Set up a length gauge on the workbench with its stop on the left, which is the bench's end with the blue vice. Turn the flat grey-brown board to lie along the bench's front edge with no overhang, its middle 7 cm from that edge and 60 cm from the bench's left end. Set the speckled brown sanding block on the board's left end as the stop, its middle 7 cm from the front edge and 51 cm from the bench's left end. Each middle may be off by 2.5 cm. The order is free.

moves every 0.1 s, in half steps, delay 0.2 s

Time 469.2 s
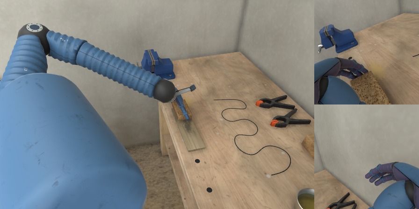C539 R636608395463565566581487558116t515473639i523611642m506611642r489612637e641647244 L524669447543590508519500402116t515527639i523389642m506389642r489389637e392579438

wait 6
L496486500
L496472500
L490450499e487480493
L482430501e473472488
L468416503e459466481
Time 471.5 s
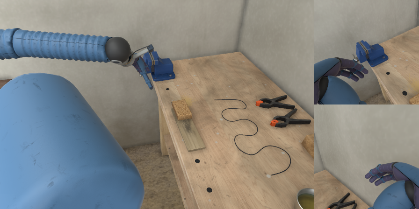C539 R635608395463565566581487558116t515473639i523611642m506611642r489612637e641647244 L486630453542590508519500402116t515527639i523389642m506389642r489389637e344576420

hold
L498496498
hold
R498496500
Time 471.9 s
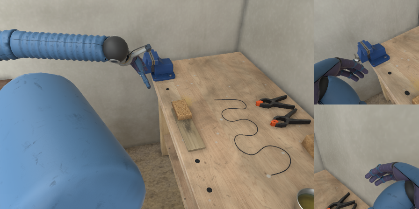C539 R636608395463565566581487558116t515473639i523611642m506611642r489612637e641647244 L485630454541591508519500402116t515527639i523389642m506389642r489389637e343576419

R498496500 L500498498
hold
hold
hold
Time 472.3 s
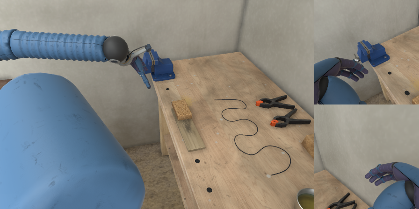C539 R636608395463565566581487558116t515473639i523611642m506611642r489612637e641647244 L485630454542591508519500402116t515527639i523389642m506389642r489389637e343576419

R498496498 L498496498
hold
hold
hold
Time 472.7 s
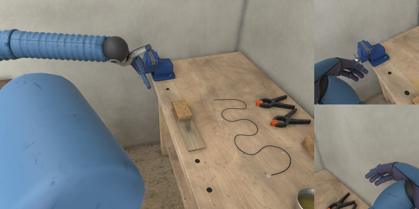C539 R636608395463565566581487558116t515473639i523611642m506611642r489612637e641647244 L485630453541591508519500402116t515527639i523389642m506389642r489389637e343576419

hold
hold
hold
hold
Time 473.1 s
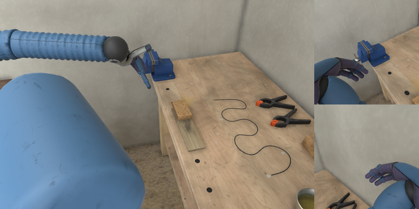C539 R636608395463565566581487558116t515473639i523611642m506611642r489612637e641647244 L485630453541591508519500402116t515527639i523389642m506389642r489389637e343576419

done
